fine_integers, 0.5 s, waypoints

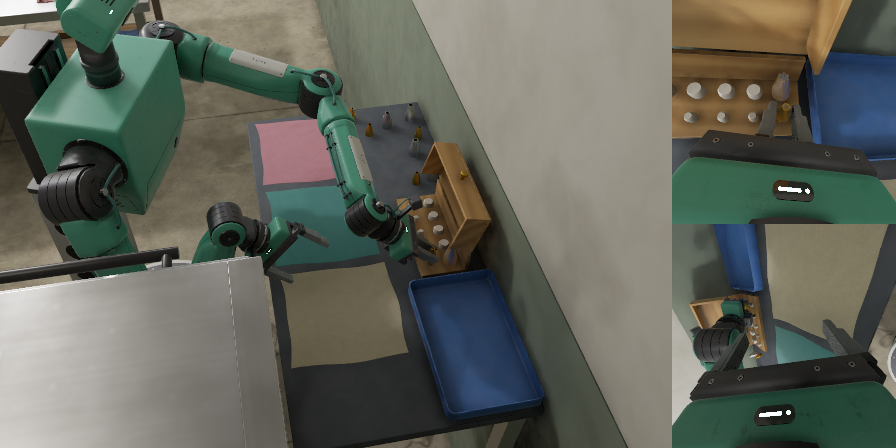R 528 -197 993, 68 24 -69, -60 -36 -72, 110. L 796 -66 912, 73 16 -66, 20 -98 -2, 21. Base. Camera 751 -1061 2126, -12 65 -75, 99 17 0
52823,-19659,99280,-20810,12669,-6562,11000,79591,-6578,91161,-27605,-2656,-12475,2123,0,0,0

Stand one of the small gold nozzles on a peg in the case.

52828,-19674,99264,-20819,12668,-6566,11000,79555,-6680,90424,-27602,-2663,-12471,1636,1,12,3
